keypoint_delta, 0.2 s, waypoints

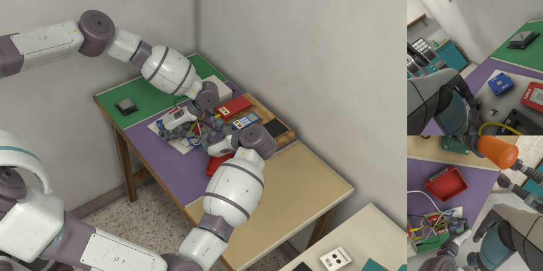R 27 1022 984, -39 6 92, -59 75 -30, 12, tips 21 35 153, 23 81 155, 9 54 93. L -108 1231 1111, -7 100 -3, 94 7 33, 0, tips 24 -46 132, 28 -64 133, 9 -55 81. Base. Camera 1234, 1 74 68, 100 -1 0

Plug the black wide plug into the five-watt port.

R500500500503497502497504499t500500500i500500500m500500500 L498502499505500503498500495t500498500i500501500m500500500 B500500500
